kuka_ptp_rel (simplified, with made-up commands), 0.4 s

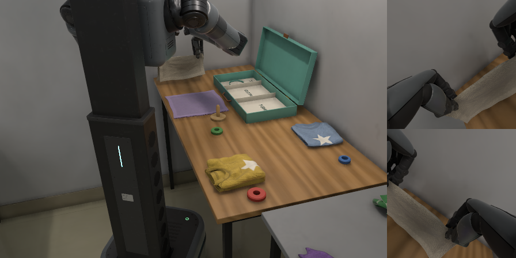R joints 44 30 -49 85 38 -58 24, 670 -54 140, 1 0 -100, 88 48 1, 0, tips 16 36 124, 24 51 125, 6 51 124, -13 48 121. L joints 23 13 -36 97 -10 -93 67, 587 109 140, 0 0 -100, -88 -47 0, 1, tips 16 -35 124, 24 -53 126, 6 -53 125, -13 -48 121. Torso joints 720. Base. Camera -1123 -586 725, 83 27 -48, 28 -96 -5

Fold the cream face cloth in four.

R: PTP_REL {A1 -2.95, A2 1.72, A3 0.08, A4 3.36, A5 -1.37, A6 0.27, A7 0.78}
L: PTP_REL {A1 -2.15, A2 -0.47, A3 -1.67, A4 1.20, A5 -1.75, A6 0.01, A7 1.31}
L: GRIP(0.0)
